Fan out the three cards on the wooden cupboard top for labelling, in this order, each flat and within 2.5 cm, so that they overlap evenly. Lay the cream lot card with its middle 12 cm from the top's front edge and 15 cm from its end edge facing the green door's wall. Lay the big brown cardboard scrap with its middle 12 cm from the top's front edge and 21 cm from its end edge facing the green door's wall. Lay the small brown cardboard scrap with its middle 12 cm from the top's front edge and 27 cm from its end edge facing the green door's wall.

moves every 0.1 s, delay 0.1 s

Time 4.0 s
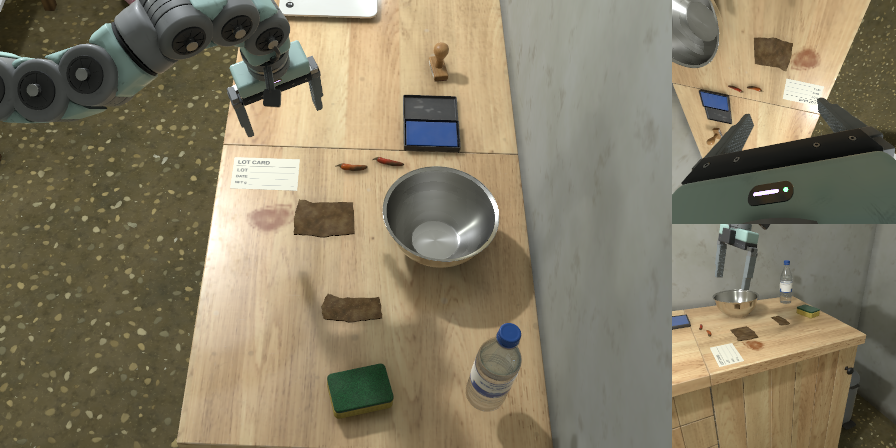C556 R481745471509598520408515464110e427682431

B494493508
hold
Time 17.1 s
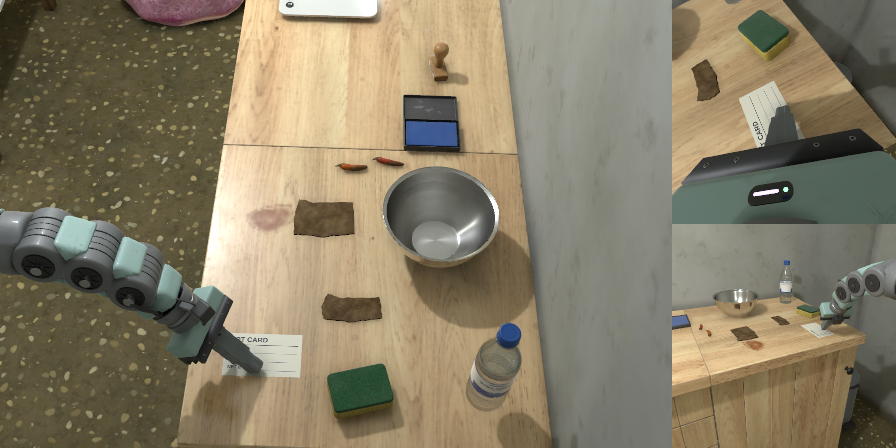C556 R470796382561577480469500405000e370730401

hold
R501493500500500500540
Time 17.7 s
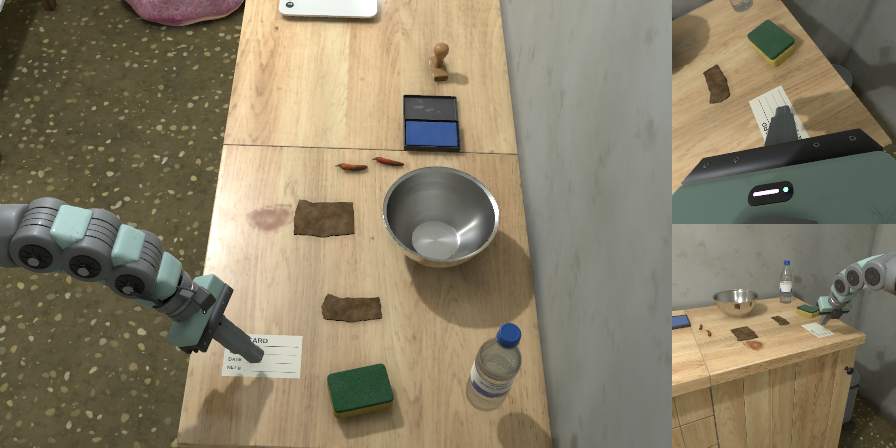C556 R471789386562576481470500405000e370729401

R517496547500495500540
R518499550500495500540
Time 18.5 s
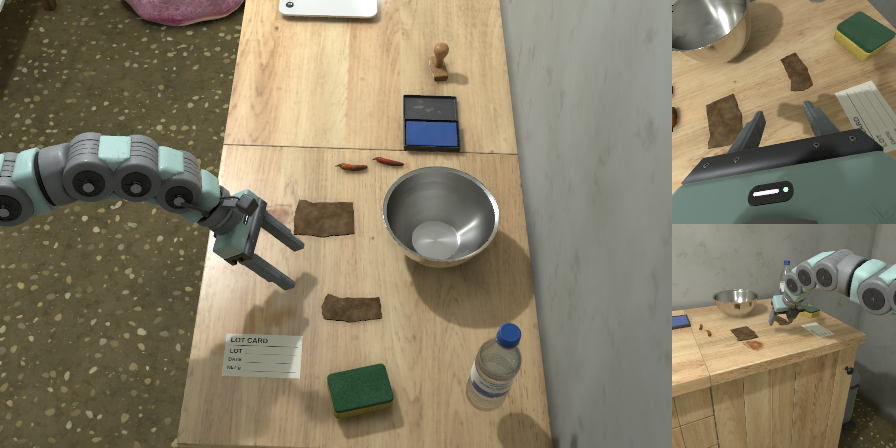C556 R486787427565575489484500401071e382731424

R516499550501495499500
R516499549501495499500
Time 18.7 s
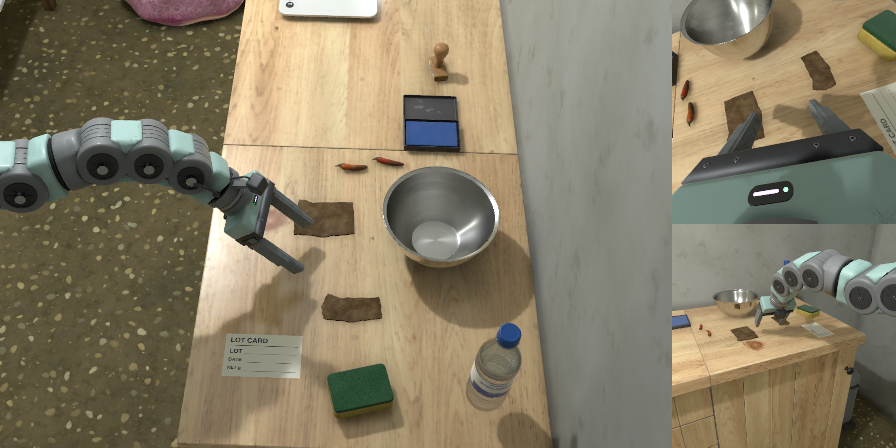C556 R489787437566575491487500401089e386731430

R515501545500495500500
R515506536500496500500
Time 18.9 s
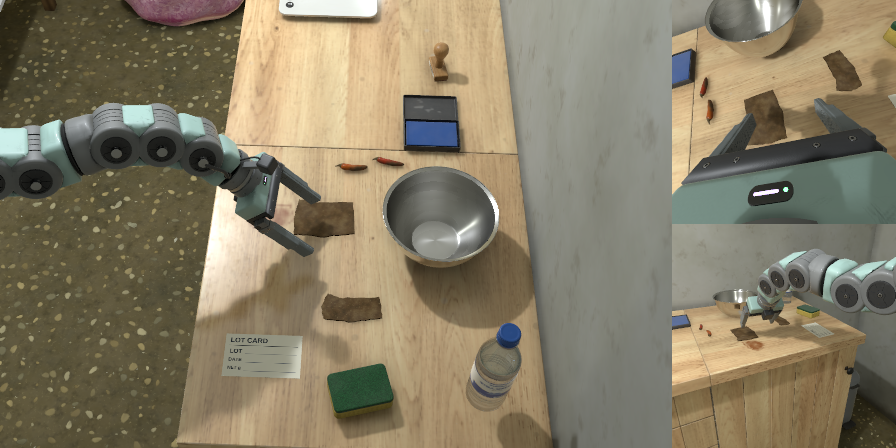C556 R493788448566575494491500400101e389731436

R516510526
R511516512500499500500
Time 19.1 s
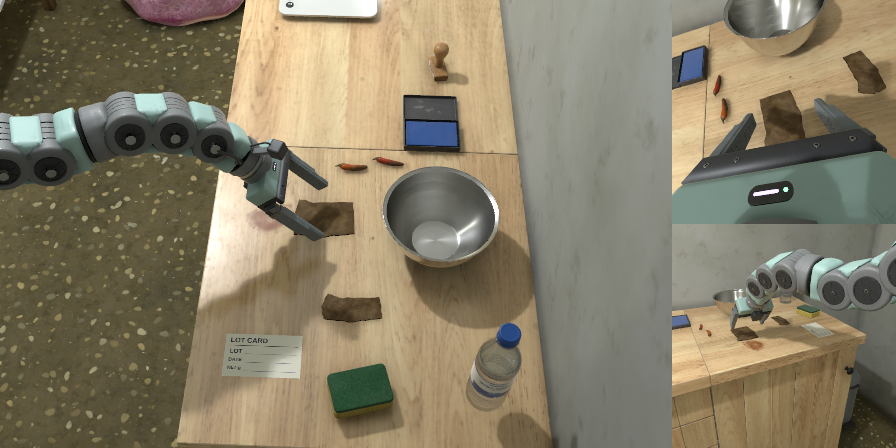C556 R497789455567574496493500400101e393730441

R509513505500499500500
R504509500
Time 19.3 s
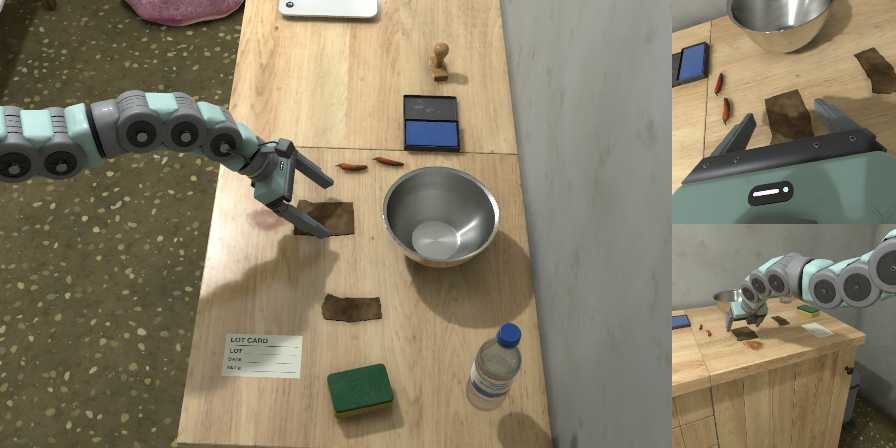C556 R499792457567574496494500400101e396730444

R500504499
hold
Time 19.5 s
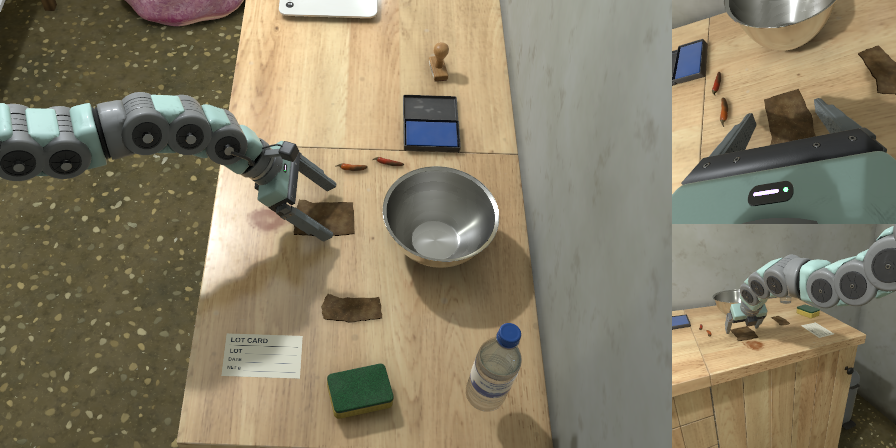C556 R500794458567574496494500400101e398730445

hold
R499502499
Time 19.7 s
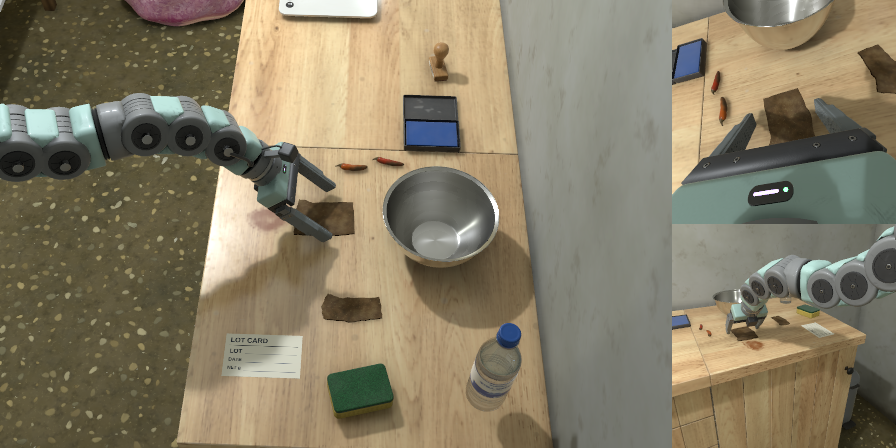C556 R499794457567574496494500400101e398730445

R499504498500500500487
R498505497
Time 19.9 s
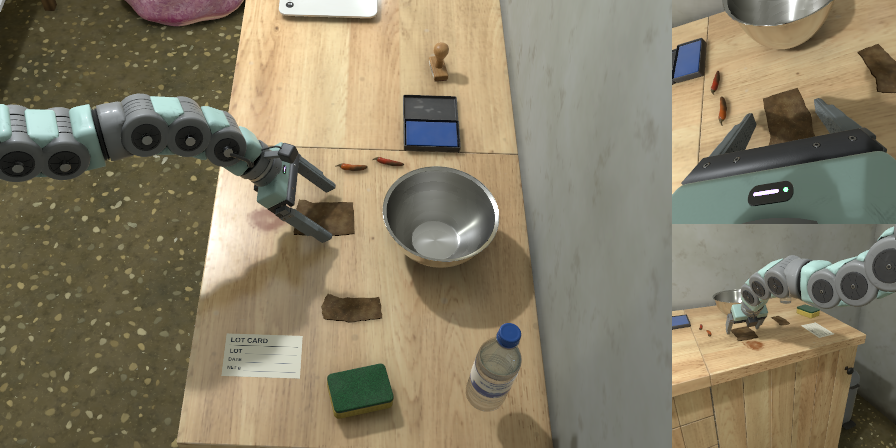C556 R499794457567575496494500400101e398730444

R498505498
hold
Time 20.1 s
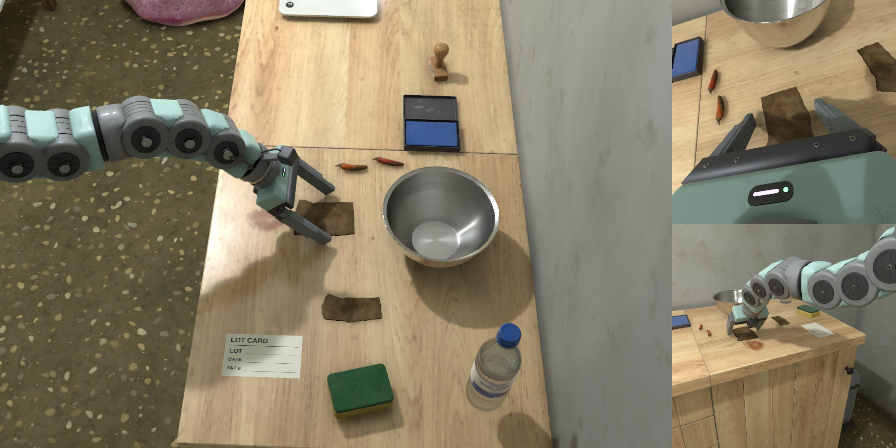C556 R499795456567574496494500400097e397731444

hold
R500500500500500500486
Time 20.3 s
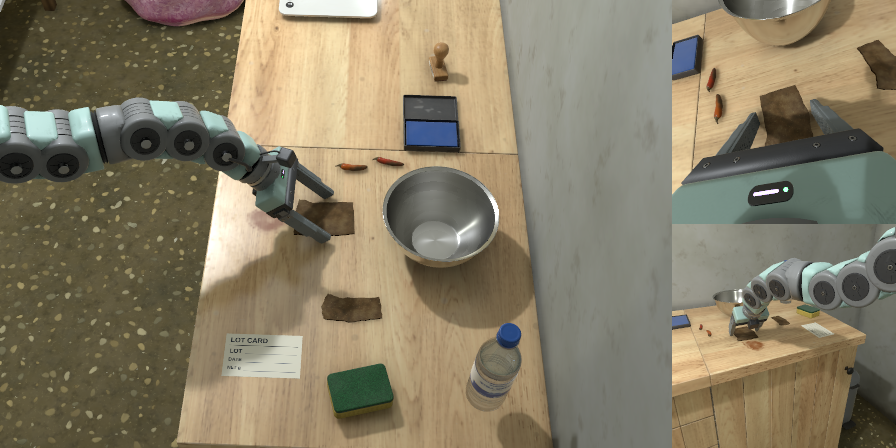C556 R499796456567574496494500400088e397731444

hold
hold
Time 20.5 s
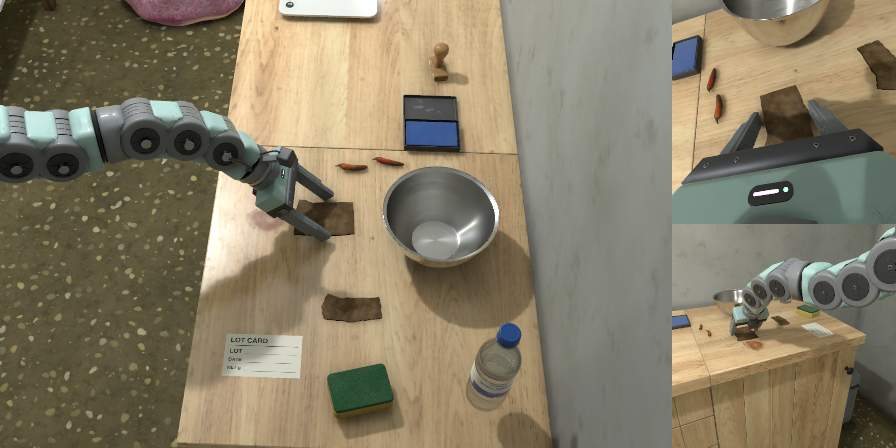C556 R499796456567574496494500400080e397731444

hold
R500500499500500500493
R500496499
R500490499
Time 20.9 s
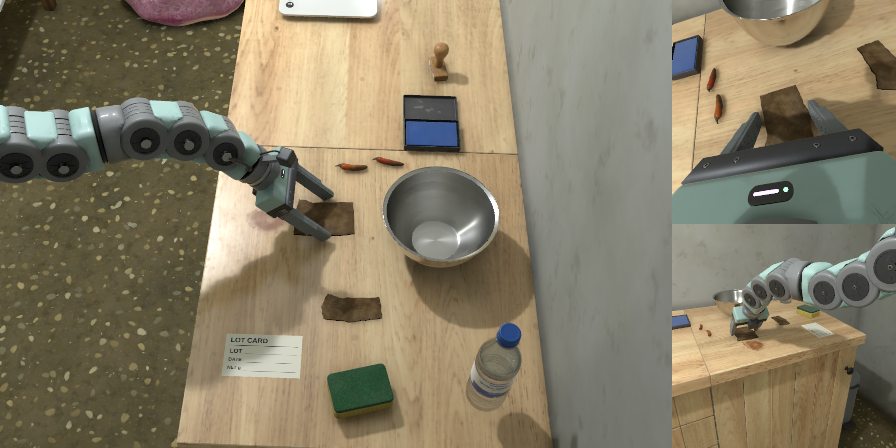C556 R499796456567574496494500400080e397731444

R499485497
R497484493
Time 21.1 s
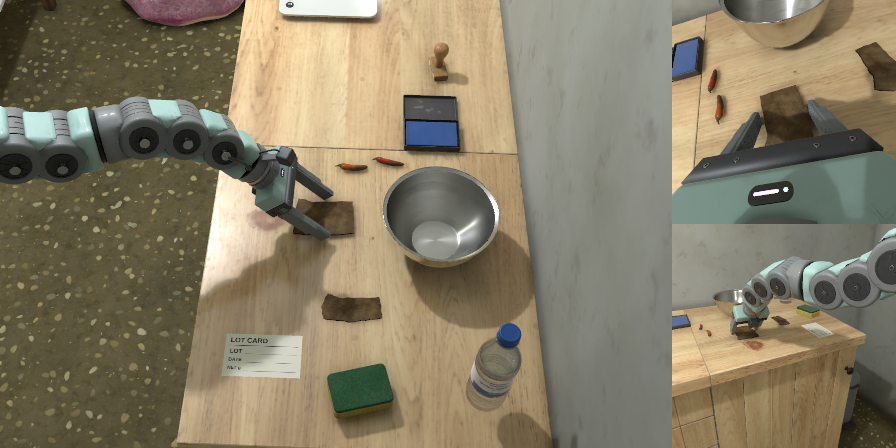C556 R498794456567575496494500400080e397731443

R497489491
R498493493
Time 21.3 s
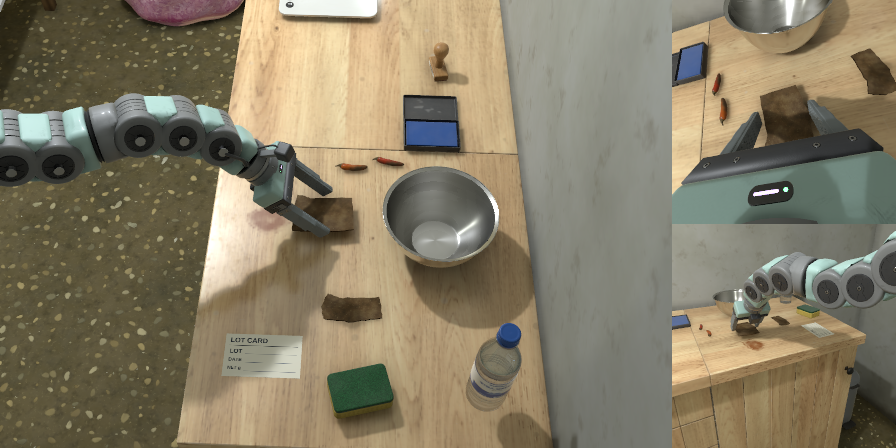C556 R498790455567575496494500400080e395730442

R500495496
hold
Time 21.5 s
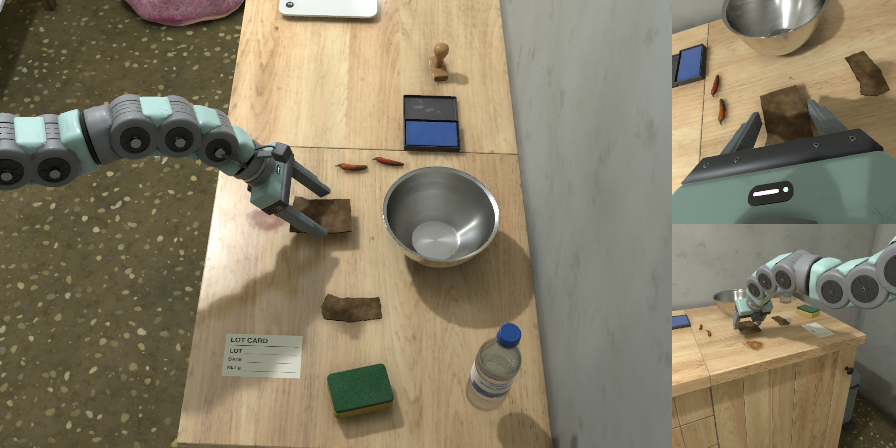C556 R497789453567574496494500400080e395730441

hold
hold
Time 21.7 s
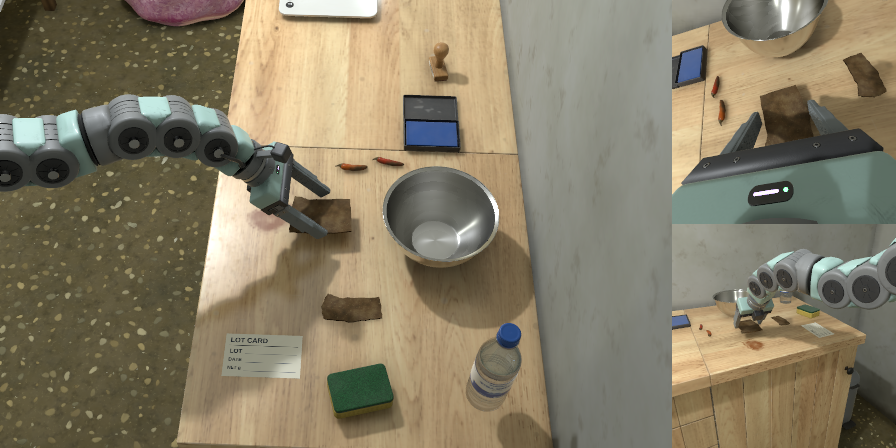C556 R497788453567574496494500400080e395730440

R497500492
R493499483
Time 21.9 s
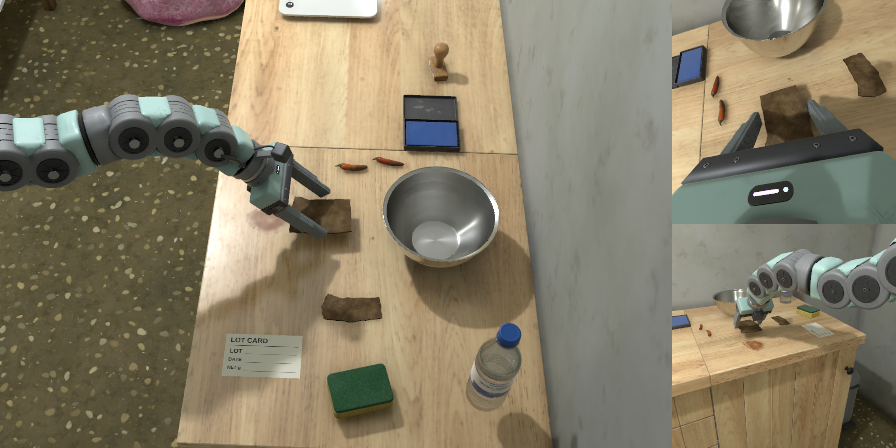C556 R497788453567574496494500400080e395730440

R487500471
R482501464
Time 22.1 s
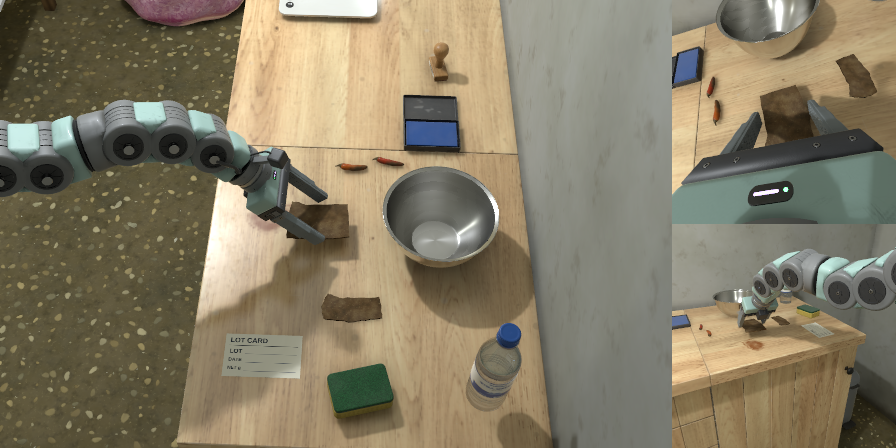C556 R495788448567574496494500400080e393730438

R481500457
R481499454500499500500
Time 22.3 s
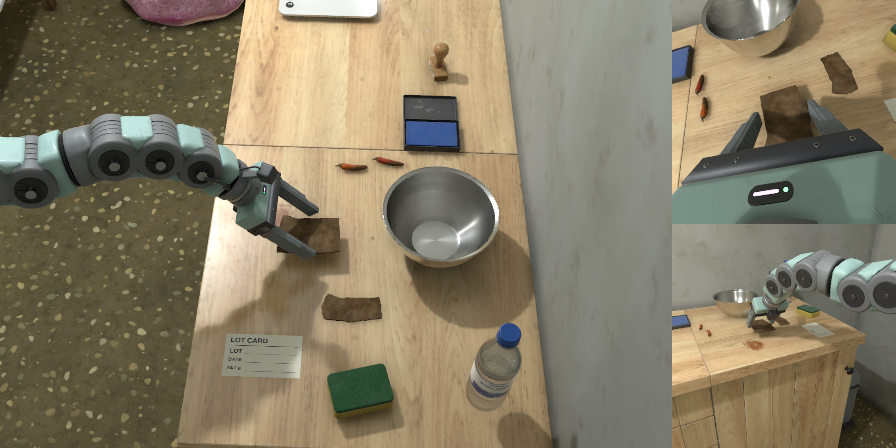C556 R491788440567574496494500400080e389731431

R479501453
R479500453
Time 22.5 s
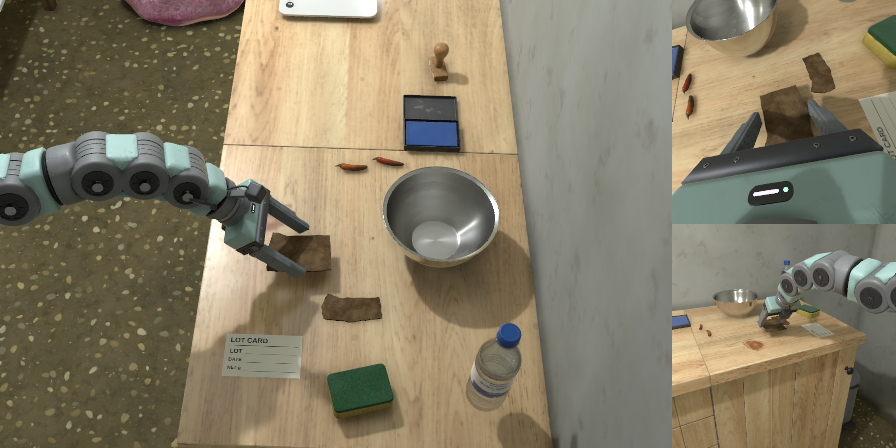C556 R486788430566575496495500400080e384731423

R480499454
R480501454500499500500
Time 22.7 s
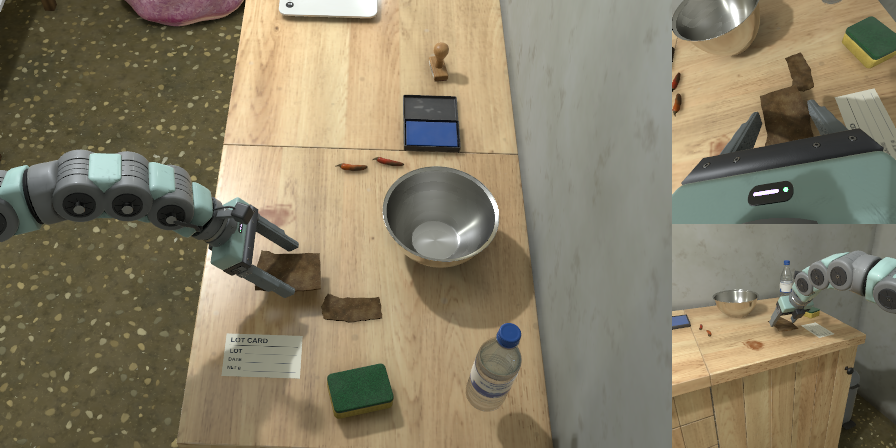C556 R482788420566575497495500400080e380730415

R483503459
R486505466e484498478
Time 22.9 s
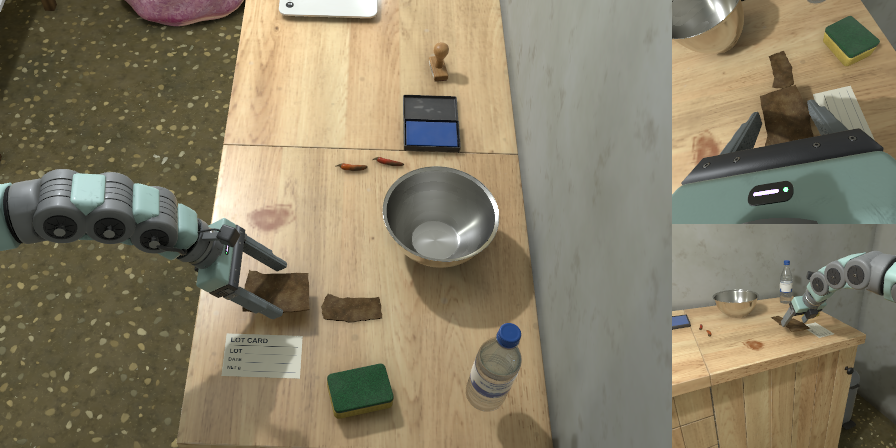C556 R478788411566575497496500400080e375729407

R490513480
R496518492
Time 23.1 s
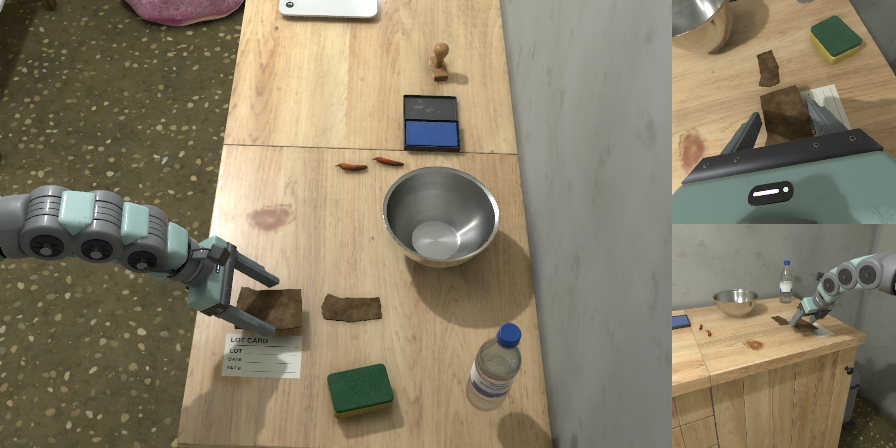C556 R475789404567575498496500400080e372728402

R500516499
R500510501499500500512
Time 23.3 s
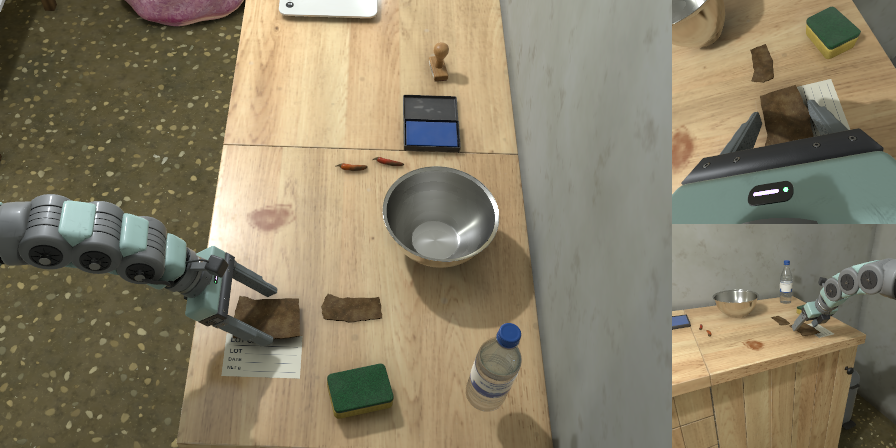C556 R475793403567575498496500400080e371730402

R499505500
hold
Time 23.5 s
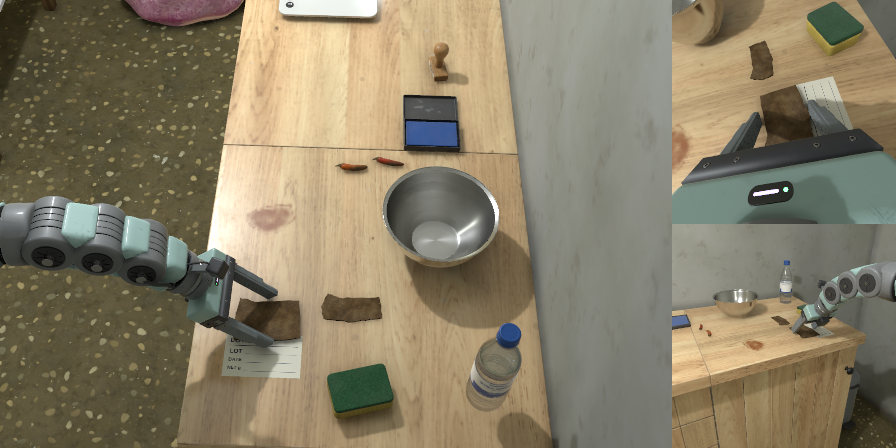C556 R475795404567575497496500400080e371731402

R500501500
hold
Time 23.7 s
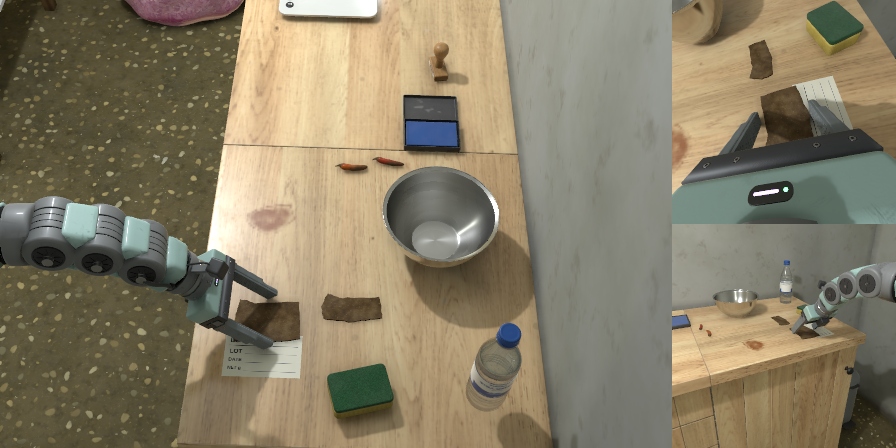C556 R475795404567575497496500400087e371731402

hold
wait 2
R501491500
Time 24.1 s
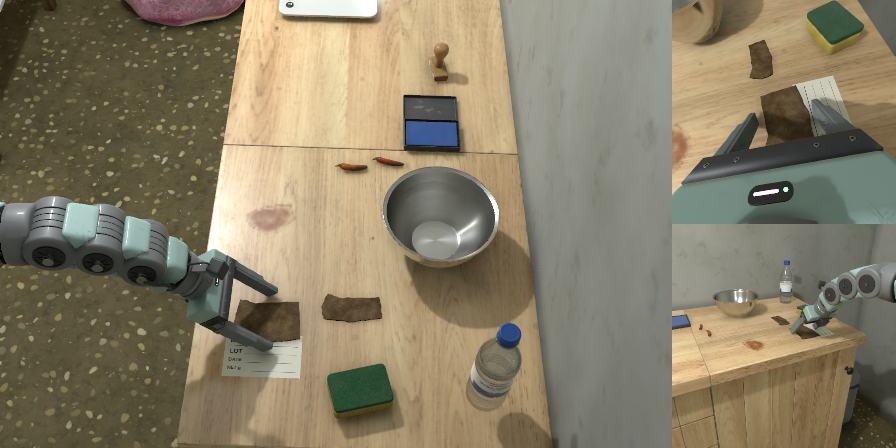C556 R475796404567575497496500400092e371731403

R504483501500500500478
R516480503
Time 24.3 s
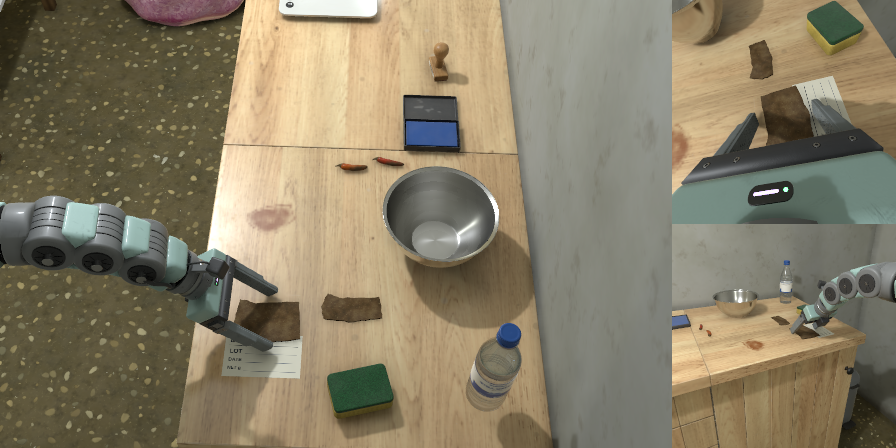C556 R475794404567575497496500400092e371730402

R531482506501501499500
R545488508
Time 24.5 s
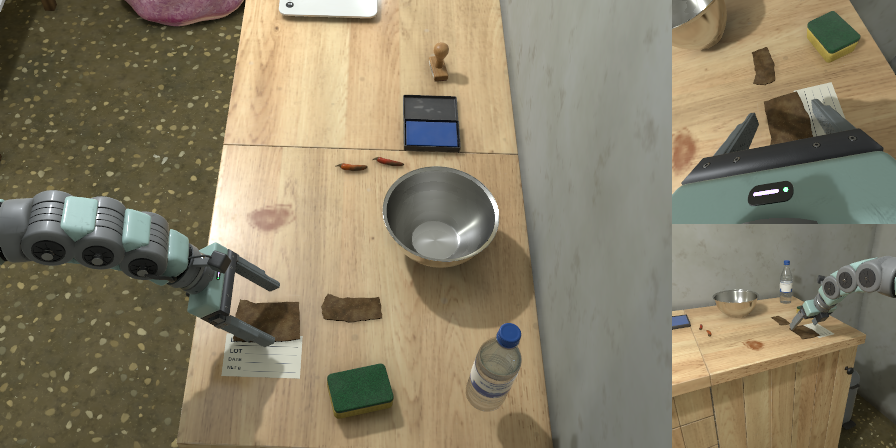C556 R477790404566575497496500400092e373729402

R549495509500502499500
R548499509
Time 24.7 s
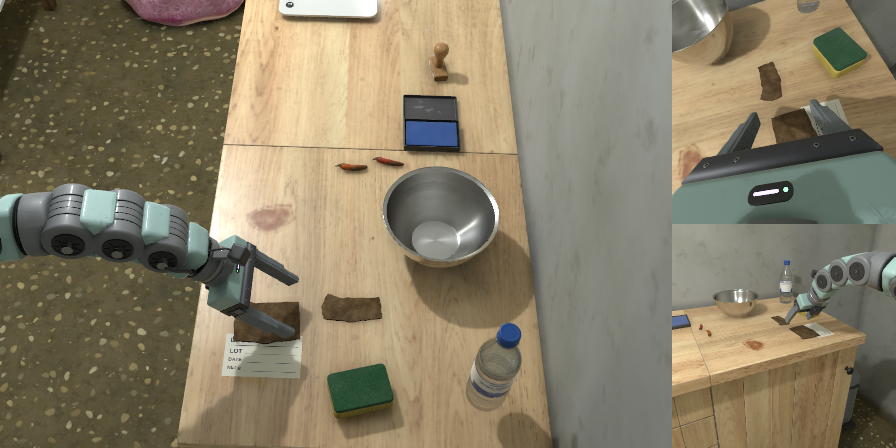C556 R486787406567574497495501400081e382728404

R545501510
R537506506499501500500
